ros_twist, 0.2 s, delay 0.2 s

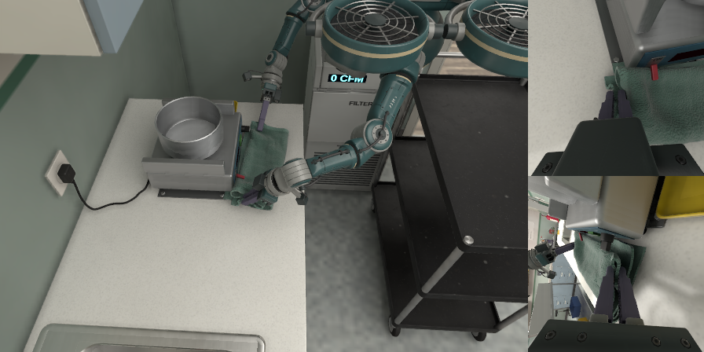R 399 207 942, 18 85 -50, 14 -53 -84, 6. L 419 481 936, 55 -21 -81, -17 -98 14, 6. Camera 338 1072 1796, 4 -62 -79, -100 -5 0

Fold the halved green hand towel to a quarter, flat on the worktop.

right_twist: {linear: {x: 0.000, y: 0.000, z: 0.000}, angular: {x: 0.00, y: 0.00, z: 0.00}}
right_gripper: {position: 0.007}
left_twist: {linear: {x: -0.001, y: 0.000, z: -0.004}, angular: {x: 0.00, y: 0.00, z: 0.00}}
left_gripper: {position: 0.020}
